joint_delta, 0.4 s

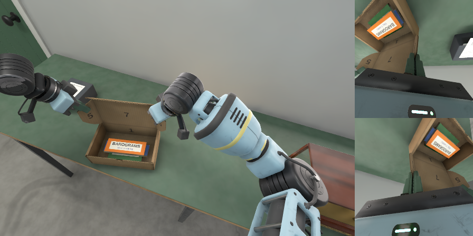R joints 70 44 -55 113 65 -85 22, 489 -169 1044, 35 27 -90, -60 80 1, 2. L joints 104 36 -97 102 82 -60 23, 513 86 1042, 30 -32 -90, 72 69 -1, 2. Torso joints 505. Base. Camera 148 -194 1500, 59 -5 -80, 0 -100 6

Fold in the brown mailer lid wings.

R506422469546343361867498 L525429473549359391952498 B500500500
